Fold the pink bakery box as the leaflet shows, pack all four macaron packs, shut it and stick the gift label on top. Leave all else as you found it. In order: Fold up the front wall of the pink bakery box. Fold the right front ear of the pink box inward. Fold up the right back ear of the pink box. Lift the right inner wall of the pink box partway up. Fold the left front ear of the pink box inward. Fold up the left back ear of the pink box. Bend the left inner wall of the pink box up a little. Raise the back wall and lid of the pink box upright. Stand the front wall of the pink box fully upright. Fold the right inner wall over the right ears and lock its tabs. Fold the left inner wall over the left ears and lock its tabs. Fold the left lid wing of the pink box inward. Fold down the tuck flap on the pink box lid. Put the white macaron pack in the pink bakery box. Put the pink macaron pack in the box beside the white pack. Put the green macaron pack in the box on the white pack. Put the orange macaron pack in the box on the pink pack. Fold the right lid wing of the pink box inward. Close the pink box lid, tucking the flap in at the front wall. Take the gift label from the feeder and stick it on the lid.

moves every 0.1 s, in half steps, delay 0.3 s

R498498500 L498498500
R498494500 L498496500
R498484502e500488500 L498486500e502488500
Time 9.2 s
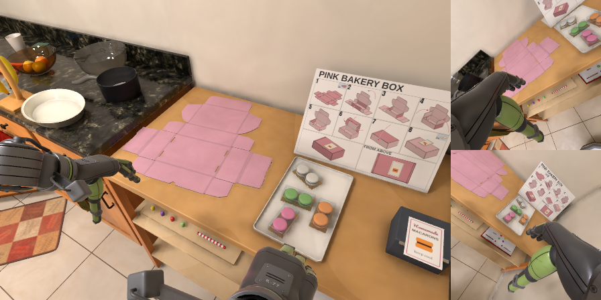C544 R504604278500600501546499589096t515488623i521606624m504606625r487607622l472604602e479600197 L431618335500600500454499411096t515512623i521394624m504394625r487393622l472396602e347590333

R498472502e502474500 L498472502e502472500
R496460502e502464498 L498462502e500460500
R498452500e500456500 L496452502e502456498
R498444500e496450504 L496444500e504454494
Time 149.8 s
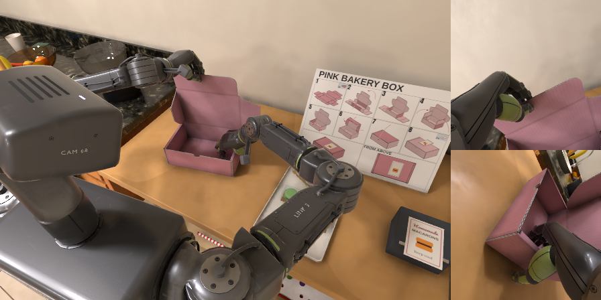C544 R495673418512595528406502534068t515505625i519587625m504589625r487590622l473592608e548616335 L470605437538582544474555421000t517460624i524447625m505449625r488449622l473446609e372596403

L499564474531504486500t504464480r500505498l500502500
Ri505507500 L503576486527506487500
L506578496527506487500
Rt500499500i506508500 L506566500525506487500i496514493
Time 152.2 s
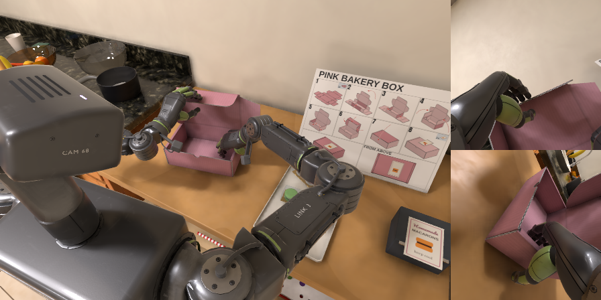C544 R495673418512595528406502535070t515504625i521589625m504589625r487590622l473592608e548616335 L468622427556543570486589456023t515472624i521435626m504434625r488433621l472432609e362620400

Ri504509500 L494488496480496509500r499497501
R494522496 L486470491459494516500m500497500r499496500e500440508
R494506502494496494500i504509499 L470454490449494519500
R492484508496494494500 L450448491451496520500t500499500i500501500r500501499l500504500
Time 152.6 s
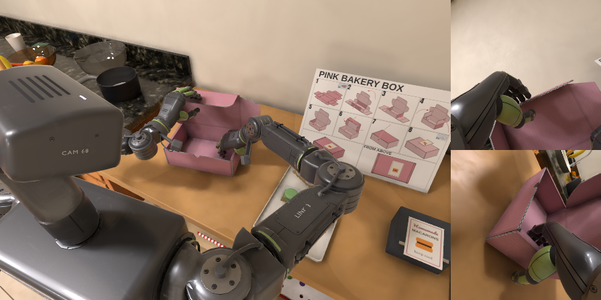C544 R495673418512595528406502535070t515504625i521589626m504589625r487590622l473592608e548616335 L468622426555546569485587454026t515474624i521433625m504433625r488433622l472430609e362619400

R488442499e495460510 L422448502457498518500t500494499i500503499m500502499l500507500
R485400481t500502500i499499500m500498500r500498500l500498501 L397454513465500516500t501487497i500506498m500504499l500502500
R488388465500502498500i497495500 L383468522473504513500t501482495i500509498m500505499r500502500
R496402462500510500500t500502500i496494500 L382490532481508511500t500503501i500499501m500501501l500498500
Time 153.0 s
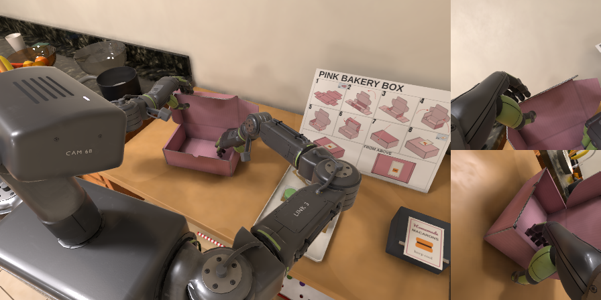C544 R494669419513596527405504532074t515504625i525597625m504589625r487590622l473592608e547613336 L457612425543577548475561425027t515474624i521432625m504431625r487431621l472432609e355603398

R514436461500526506500i498495500e526456465 L386510536483508511500t499504502i500498501m500499501
R530472459499542512500t499500500i499499500 L394524531481508513500t499511503i500496501m500499501
R542494458499552514500t500505500i500497501m500498500 L405542515477510515500
R546500456499556514500t500501500i500497500m500499500 L416562502473512515500
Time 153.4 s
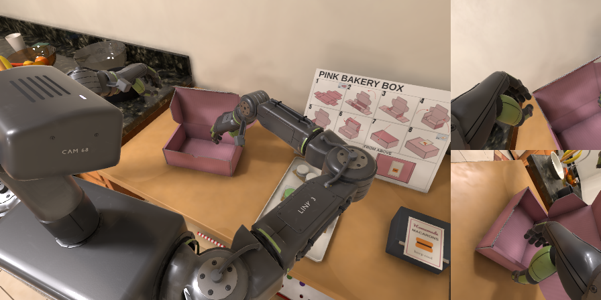C544 R493649412515596526409503540069t515506625i521591625m504588625r487588622l473590609e552602330 L431610431537587533467546418018t515467623i521435625m504434625r487433621l472431609e333602382

R544500456499558514500t500503500m500499500 L425582488471512517500
R542500456499558514500t500498500m500501500 L429594478469514518500
R544500460499558514500 L433602475467514518500
R546502462499558514500 L439598475467512518500
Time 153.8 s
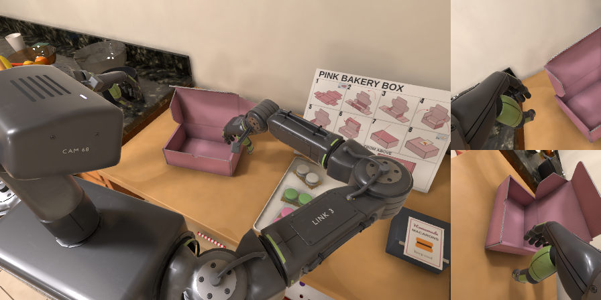C544 R501649404514597521428495569064t515508625i521588626m504587625r487588622l473590609e559599320 L414620433530594516457528414023t515472624i521434625m504434625r487433621l472431609e324604372

R550506468499558514500 L461564482479508513500
R551506475499558514500e512504467 L486524491492504506500
R553506481499558514500
R555506487499556514500
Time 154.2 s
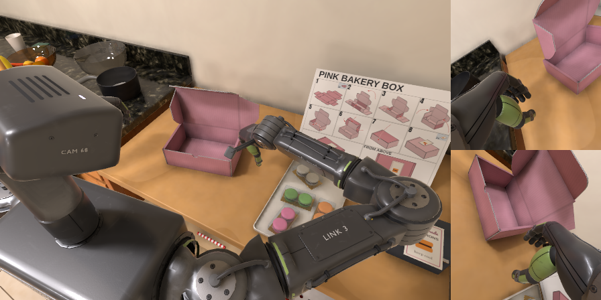C544 R512649395511598515470489595066t515507625i521588625m504587625r487588622l473590609e565601307 L399642427518598490447501415024t515473624i521434625m504434625r487433621l472431609e319607364

R555508491501556514500
R555508491501558514500
R555508491499558514500
R557508491499556514500
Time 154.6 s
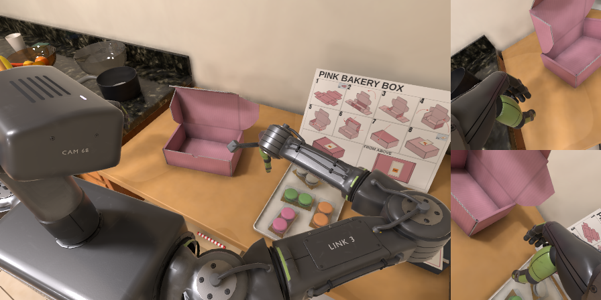C544 R523651392506599511513488598066t515506625i521588625m504587625r487588622l473590609e566603302 L399643427517598489446500416024t515473624i521434625m504434625r487433621l472431609e319607364

R557508489499556514500e500502498
R555508489499558512500e500496502
R555508491501558512500
R555508491501556514500
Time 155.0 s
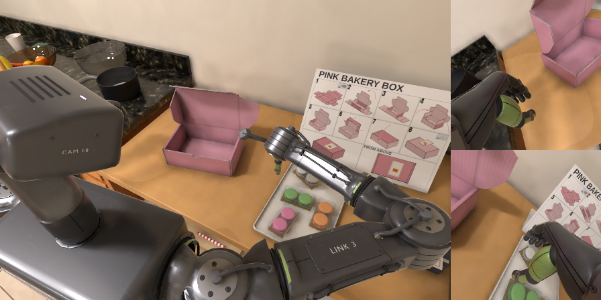C544 R534653390500599510549491587066t515506625i521588625m504587625r487588622l473590609e566604301 L399643427517598489446500416024t515473624i521434625m504434625r487433621l472431609e319607364

R553506491499554514500
R547508490499550512500
R528504493500530506500
R510500497
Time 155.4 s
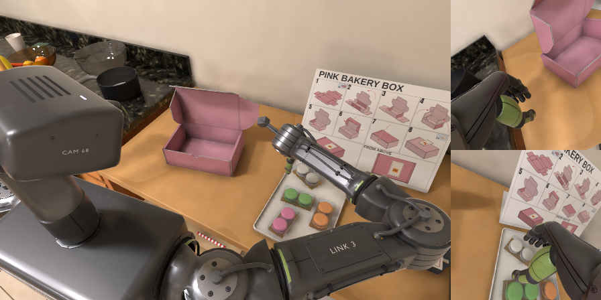C544 R545655389494599512581497559066t515506625i521588625m504587625r487588622l473590609e566605301 L399643427517598489446500416024t515473624i521434625m504434625r487433621l472431609e319607364

hold
R500498498500500500500
R500502500500498500500
R507522520502486498500
R514544541502472498500
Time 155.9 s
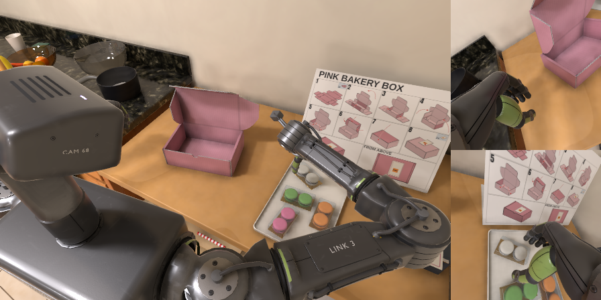C544 R550656388493599513590501543066t515506625i521588625m504587625r487588622l473590609e566606302 L399643427517598489446500416024t515473624i521434625m504434625r487433621l472431609e319607364

R512550535500474498500e497514510 L500498498
R507544516502486500500
R502536502
R500534496t500504500i500495500m500495500r500496500l500497500
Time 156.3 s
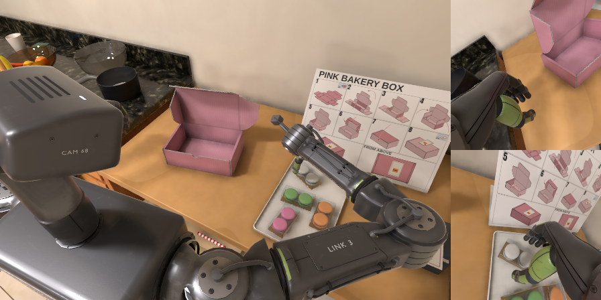C544 R552662393492599512584500554066t515506625i521588625m504587625r487588622l473590609e566608303 L399643427517598489446500416024t515473624i521434625m504434625r487433621l472431609e319607364

R500520496r500495500l500496500
Rt500504500i500495500m500495500l499496500 L500498498
Rt500504500i500495500m500495500r500495500l499496500
Ri500495500m500495500r500495500l500495500
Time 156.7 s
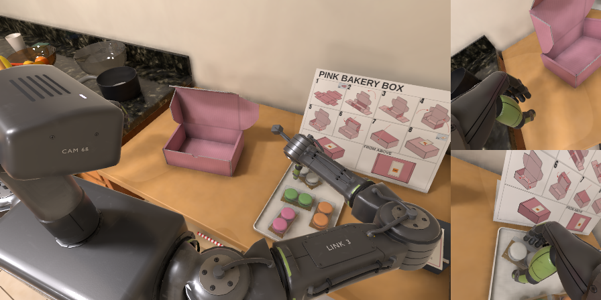C544 R553671394491599513582500557060t515509625i521584625m504584625r487585622l473586609e566611304 L399643427517598489446500416024t515473624i521434625m504434625r487433621l472431609e319607364

R500498498t500504500i500495500m500495500r500495500l500495500
Rt500504500i500495500m500495500r500495500l500496500
Rt500504500i500495500m500495500r500495500l500495500
Rt500499500i500495500m500494500r500495500l500495500
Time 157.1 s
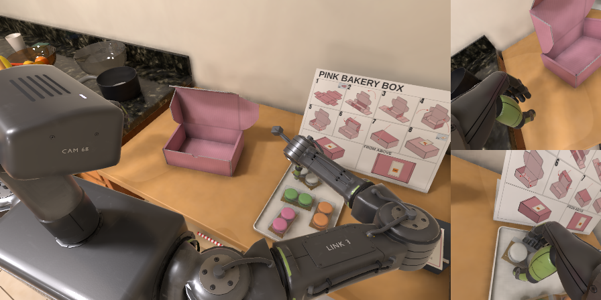C544 R553671394491599513582500557050t515513625i521578625m504578626r487579622l473581609e566611303 L399643427517598489446500416024t515473624i521434625m504434625r487433621l472431609e319607364

Rt500503500i500499500m500499500r500495500l500495500
Rt500509499i500498500m500500499
Rt500512498
Rt500512498i500496499m500498499r500498499l500498500
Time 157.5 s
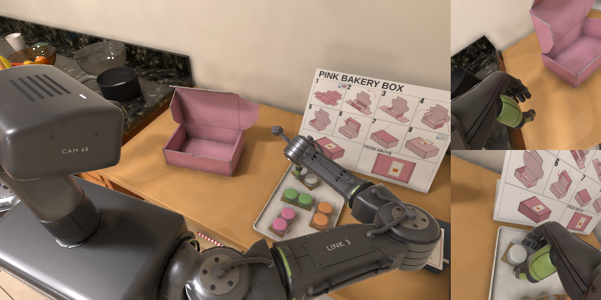C544 R553671394491599513582500557047t515512625i521574625m504574626r487573622l473575609e566611303 L399643427517598489446500416024t515473624i521434625m504434625r487433621l472431609e319607364

Ri500495499m500496500r500497499l500498500
Rt499509499
Rr501498499
Rt499510499m500497499
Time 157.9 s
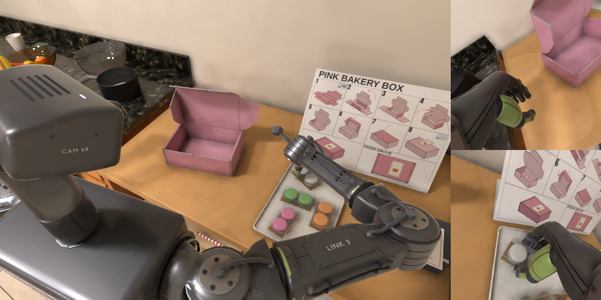C544 R553671394491599513582500557045t516515624i521576625m504575625r487573622l473572609e566611304 L399643427517598489446500416024t515473624i521434625m504434625r487433621l472431609e319607364

hold
hold
hold
R502498496
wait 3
R484450499500498500500
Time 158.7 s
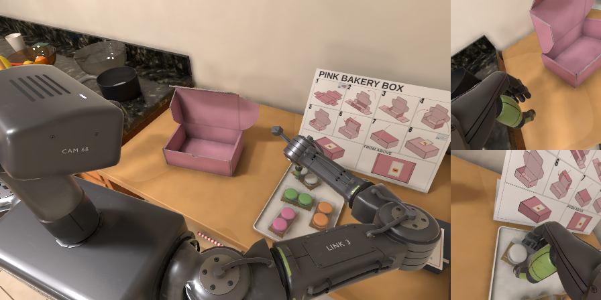C544 R553671394491599513582500557045t516515624i521575625m504574625r488573621l473572609e566611303 L399643427517598489446500416024t515473624i521434625m504434625r487433621l472431609e319607364

R466406500500494500500r500499500l500499500
R440404503500486500500e495458514
R418428502500480500500
R398454503500472500500
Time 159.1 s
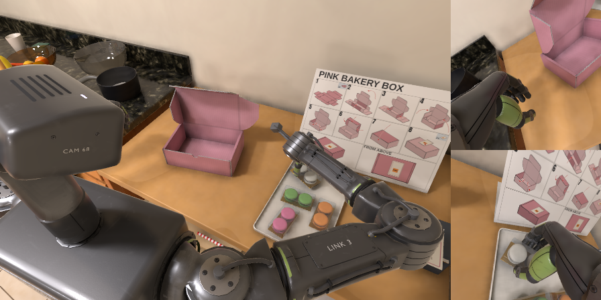C544 R550661395491599513581500558045t516515624i521575625m504574625r488573621l473572609e566608304 L399643427517598489446500416024t515473624i521434625m504434625r487433621l472431609e319607364

R382470506500466500500
R373480508498464500500
R373480510500466500500e473484561
R375484512500468500500e465480566
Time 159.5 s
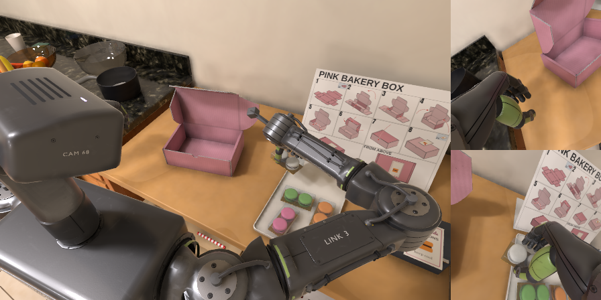C544 R528650396489599511568500573045t516515624i521575625m504574625r488574622l473571609e563603311 L399643427517598489446500416024t515473624i521434625m504434625r487433621l472431609e319607364

R377486520500470502500
R378490528500474502500
R382490538500480502500
R384494546502484502500e422494584
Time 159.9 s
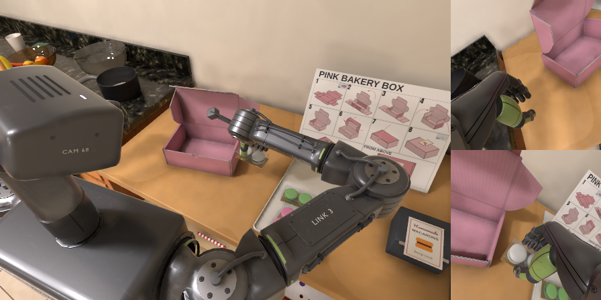C544 R501647399488599507549500587045t516515624i521575625m504574625r488574622l473571609e555600325 L399643427517598489446500416024t515473624i521434625m504434625r487433621l472431609e319607364

R385496552502488500500e414492580
R387498556502490500500e404498575
R391502557500490502500e403504565
R409512561500492502500e407510553
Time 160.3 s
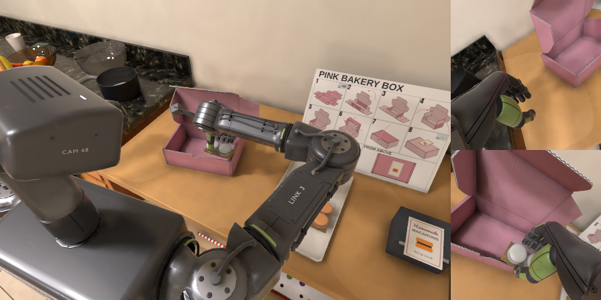C544 R476646410487599505537500593045t516515624i521575625m504574625r488574622l473571609e539599344 L399643427517598489446500416024t515473624i521434625m504434625r487433621l472431609e319607364

R435526565502494500500t498510499
R473554565
R503578558
R516586537
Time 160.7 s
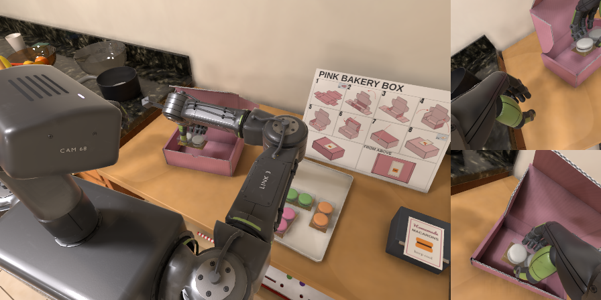C544 R455649423486599504531501595045t515515624i521575625m504574625r488574622l473571609e520601355 L399643427517598489446500416024t515473624i521434625m504434625r487433621l472431609e319607364

R511578515e492542502
R508558502
R504534498
R502514496
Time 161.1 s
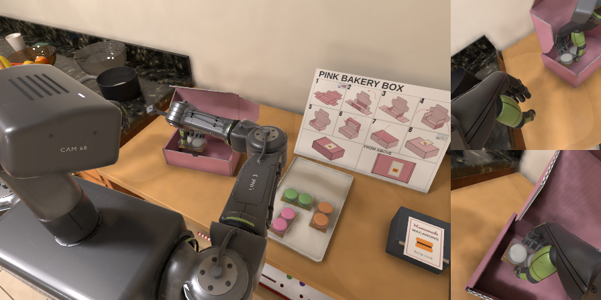C544 R456665432486599504531500595045t515515624i521575625m504574625r488574622l473571609e515609357 L399643427517598489446500416024t515473624i521434625m504434625r487433621l472431609e319607364

hold
hold
hold
Rt500505500i500498500m500499500r500499500
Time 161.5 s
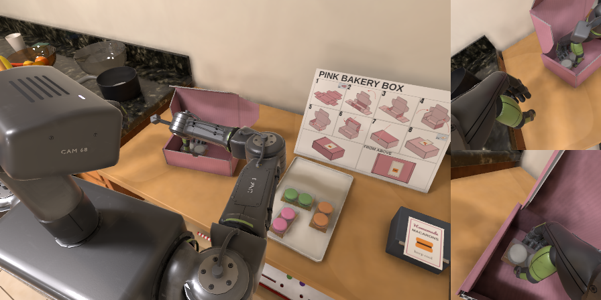C544 R456671432486599505531500595045t515515624i521575625m504574625r488574622l473572609e515614357 L399643427517598489446500416024t515473624i521434625m504434625r487433621l472431609e319607364

Rt499500500i499500500m500500501r500500501l499500500
Rt500498500i500502500m500502500r500502500l500502500
Rt500496500i500504500m500504500r500504500l500505500
Rt500491500i500511500m500512499r500512499l499515500
R502498498t500494500i500509500m500510500l500515500
Rt500497500
hold
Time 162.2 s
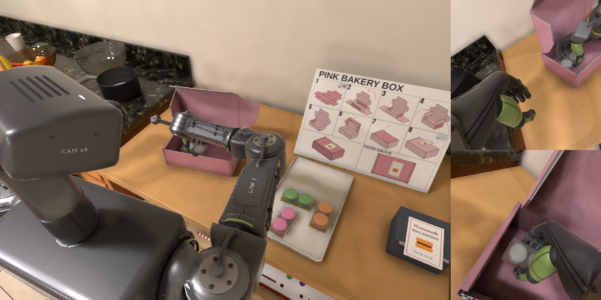C544 R456672432486599505531500595052t515511624i521578625m504578626r488577622l473575609e515614357 L399643427517598489446500416024t515473624i521434625m504434625r487433621l472431609e319607364

R500470494
R499422486
R496394466i500501500m500501500r500502500l500501500e516440495
R495404440500498500500e527440489
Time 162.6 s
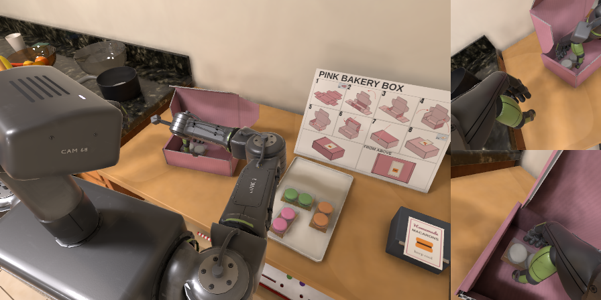C544 R456671432486599505531500595064t515507624i521586625m504586626r488586621l473589609e515614357 L399643427517598489446500416024t515473624i521434625m504434625r487433621l472431609e319607364

R520434425500492500500i500501500
R564466427500486500500
R602486433498480500500
R615496436498478500500e612498420
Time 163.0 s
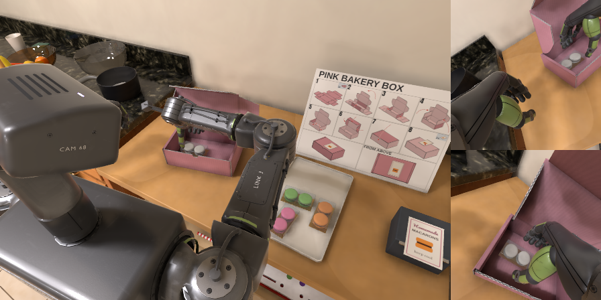C544 R456651421486599505529499596065t515507624i521587625m504587626r488588621l473589609e523602354 L399643427517598489446500416024t515473624i521434625m504434625r487433621l472431609e319606364

R615498436500476500500
R612498432500474500500
R608500427498472500500
R604504423498466500500e578508376
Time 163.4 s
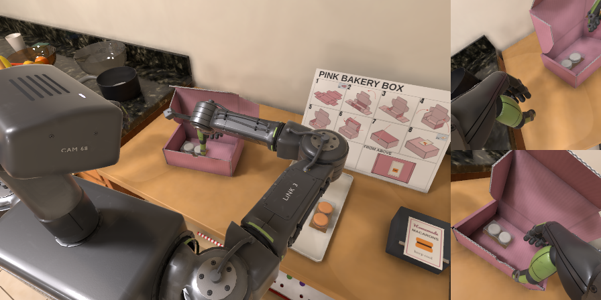C544 R476650409486599503516500599065t515507624i521587625m504587626r488588621l473589609e541601343 L399643427517598489446500416024t515473624i521434625m504434625r487433621l472431609e319607364

R598508417500460500500e565506369
R593508411500454500500
R587510404498448500500
R583512402500446500500
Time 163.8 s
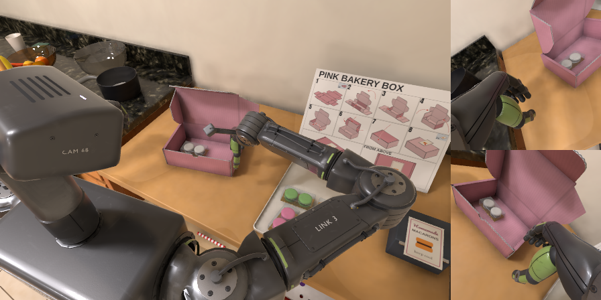C544 R498650393485599499493500600065t515507624i521587625m504587626r488588621l473589609e560604318 L399643427517598489446500416024t515473624i521434625m504434625r487433621l472431609e319607364

R581514402500444500500
R583514398498442500500
R575512406498446500500
R564510419500452500500
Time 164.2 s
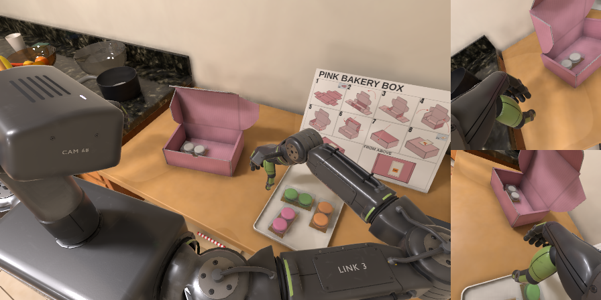C544 R519653370487599494452499588065t515507624i521587625m504587626r488588621l473589609e569608284 L399643427517598489446500416024t515473624i521434625m504434625r487433621l472431609e319607364

R543506444498468500500
R519502475498484500500
hold
hold
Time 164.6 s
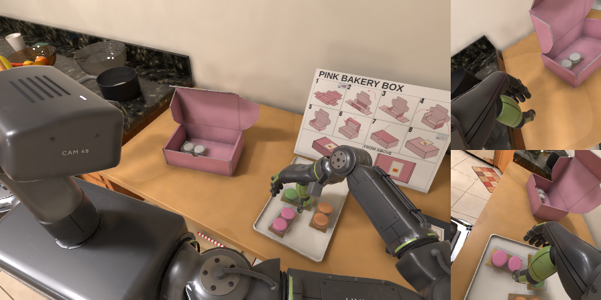C544 R532655353489599490426499568065t515507624i521587625m504587626r488588621l473589609e568609270 L399643427517598489446500416024t515473624i521434625m504434625r487433621l472431609e319607364

hold
hold
R483530487498498498500
R467560480498494498500
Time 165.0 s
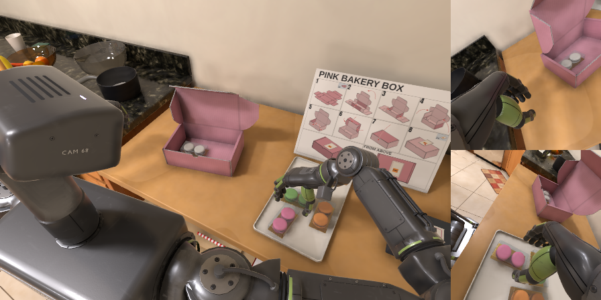C544 R533656353490599489425499566065t515507624i521587625m504587626r488588621l473589609e568609270 L399643427517598489446500416024t515473624i521434625m504434625r487433621l472431609e319607364

R473570483
R488562491
R498538496
hold
